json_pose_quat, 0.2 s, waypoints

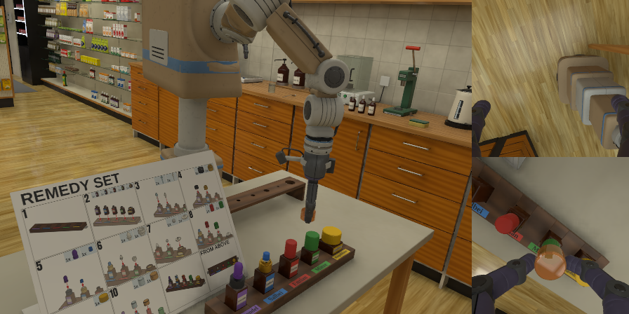R 30 -635 153, 0 0 -100, 64 77 1, 27, tips 0 -22 146, 0 21 146. L 344 322 418, 0 0 -100, 0 -100 0, 126, tips 0 75 146, 0 -74 147. Base. Camera -507 -1236 547, 46 82 -33, 88 -47 6
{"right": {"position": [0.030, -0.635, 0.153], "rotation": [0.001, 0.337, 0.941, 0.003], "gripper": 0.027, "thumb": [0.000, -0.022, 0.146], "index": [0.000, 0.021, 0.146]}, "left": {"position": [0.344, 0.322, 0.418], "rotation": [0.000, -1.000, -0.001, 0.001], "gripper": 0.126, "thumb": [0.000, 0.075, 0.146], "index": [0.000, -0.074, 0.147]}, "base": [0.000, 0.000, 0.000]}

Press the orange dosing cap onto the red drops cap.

{"right": {"position": [-0.011, -0.654, 0.150], "rotation": [0.001, 0.327, 0.945, -0.001], "gripper": 0.012, "thumb": [0.000, -0.009, 0.141], "index": [0.000, 0.002, 0.139]}}
